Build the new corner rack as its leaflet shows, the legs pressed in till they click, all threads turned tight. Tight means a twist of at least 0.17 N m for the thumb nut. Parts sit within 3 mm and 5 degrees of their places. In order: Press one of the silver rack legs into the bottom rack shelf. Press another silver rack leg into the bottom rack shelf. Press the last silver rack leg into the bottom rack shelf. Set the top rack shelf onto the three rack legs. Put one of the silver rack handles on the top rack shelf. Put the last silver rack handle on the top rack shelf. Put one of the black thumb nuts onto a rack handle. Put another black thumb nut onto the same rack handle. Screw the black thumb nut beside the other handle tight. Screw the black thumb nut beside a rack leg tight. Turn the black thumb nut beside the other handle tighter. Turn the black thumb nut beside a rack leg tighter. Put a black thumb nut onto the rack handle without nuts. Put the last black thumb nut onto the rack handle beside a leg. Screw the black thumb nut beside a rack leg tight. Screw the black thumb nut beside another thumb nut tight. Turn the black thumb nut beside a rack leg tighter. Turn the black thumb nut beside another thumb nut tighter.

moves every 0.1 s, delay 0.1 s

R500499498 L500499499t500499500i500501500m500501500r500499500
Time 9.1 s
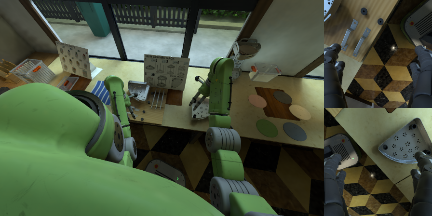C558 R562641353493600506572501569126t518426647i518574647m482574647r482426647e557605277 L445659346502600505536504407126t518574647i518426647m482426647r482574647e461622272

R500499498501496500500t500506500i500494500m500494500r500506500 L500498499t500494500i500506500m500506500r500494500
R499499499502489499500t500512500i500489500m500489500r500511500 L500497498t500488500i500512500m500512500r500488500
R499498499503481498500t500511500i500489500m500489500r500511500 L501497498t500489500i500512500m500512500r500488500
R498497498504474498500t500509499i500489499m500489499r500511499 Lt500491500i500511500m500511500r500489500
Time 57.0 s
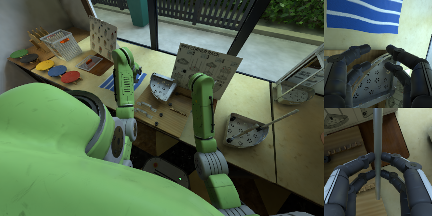C558 R563632345540585536570497428006t519489646i518511646m482510646r482488645e546618257 L458626391499585553532450580027t518521647i518479647m482479647r482521647e461610290

R525491488507510484500
R525492488508509484500
R526493488508509484500
R526493488508508484500
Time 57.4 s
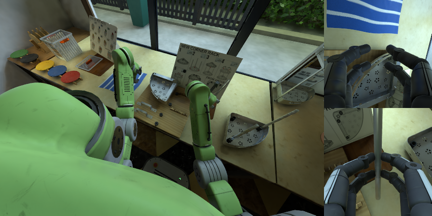C558 R574628341563569537558491419006t519489646i518511646m482510646r482488645e546623251 L458626391499585553532450580027t518521647i518479647m482479647r482521647e461610290

R526495488508508484500
R527496488509508484500
R527497487510507484500
R527497487510507484500
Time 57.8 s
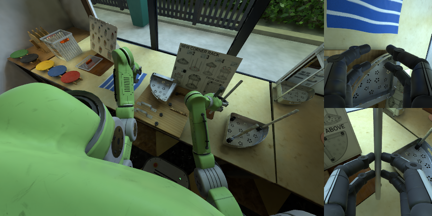C558 R586626336580547537546491412006t519489646i518511646m482510646r482488645e547628243 L458626391499585553532450580027t518521647i518479647m482479647r482521647e461610290

R527497487510507484500
R527498488509507485500
R527498488509507485500
R527498488510507485500
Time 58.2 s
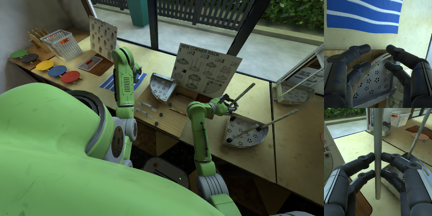C558 R598624331592522533535494406006t519489646i518511646m482510646r482488645e549633237 L458626391499585553532450580027t518521647i518479647m482479647r482521647e461610290

R527498488510506485500
R525502491508505487500
R523509495505504492500
R520514499502502496500
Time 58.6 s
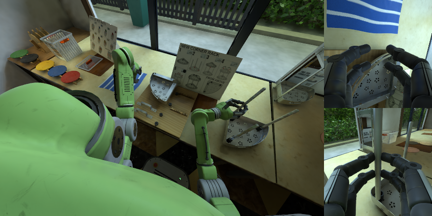C558 R610625328596502527527500404006t519489646i518511646m482510646r482488645e550637235 L458626391499585553532450580027t518521647i518479647m482479647r482521647e461610290

R517517502
R511513502
R505506500
R501501499
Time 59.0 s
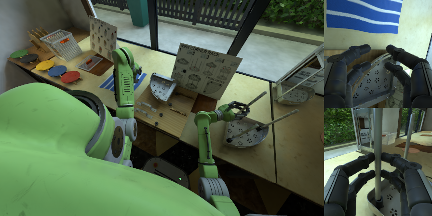C558 R615630329596501526526500404006t519489646i518511646m482510646r482488645e551638235 L458626391499585553532450580027t518521647i518479647m482479647r482521647e461610290

hold
Ri500459471m500461474
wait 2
R500498499
hold
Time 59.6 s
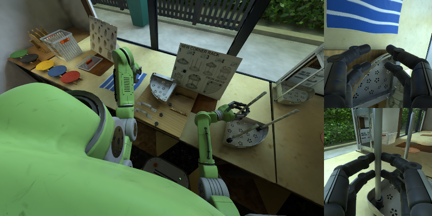C558 R615630329596501527527500404006t519489646i518511646m482510646r482489645e551638235 L458626391499585553532450580027t518521647i518479647m482479647r482521647e461610290

hold
hold
R504504500500500498500
R508508501499501497500
R507510500
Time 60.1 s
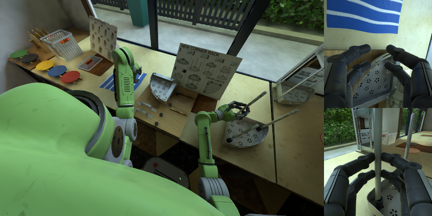C558 R616632329596499526526499404006t519489646i518511646m482510646r482489645e551638236 L458626391499585553532450580027t518521647i518479647m482479647r482521647e461610290

R503509500500500499500
R501506499
hold
hold
